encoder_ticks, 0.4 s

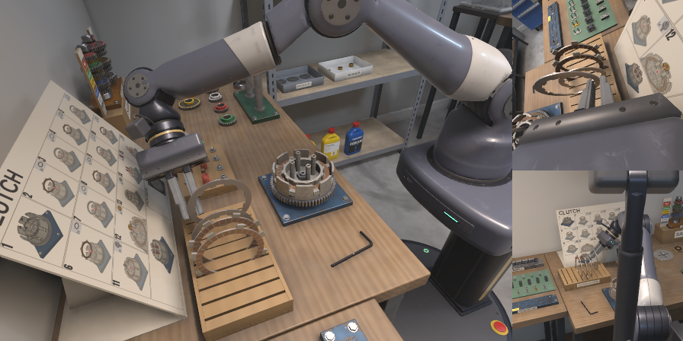R joints 16 66 40 43 95 -107, 655 -16 981, -8 73 -68, 99 -1 -12, 12. Torso joints 525. Base. Camera 635 364 1344, -20 -76 -63, -95 31 -8
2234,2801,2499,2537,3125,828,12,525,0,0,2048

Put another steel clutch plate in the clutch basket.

2198,2606,2654,2337,3045,872,0,525,0,0,2048
